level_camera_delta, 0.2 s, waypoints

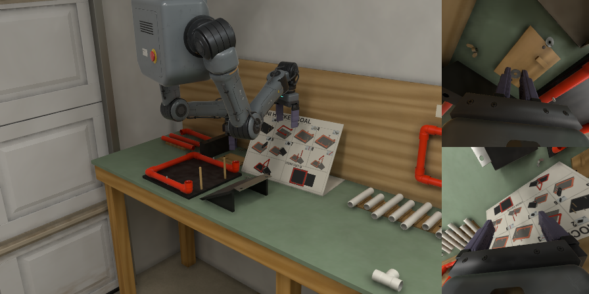R 246 593 1822, 0 100 0, -46 0 89, 94. L 27 807 2118, 0 100 0, -26 0 -97, 21. Base. Camera 873, -1 36 93, 100 4 0

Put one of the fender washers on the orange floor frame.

L490495490500500500498 B500500500
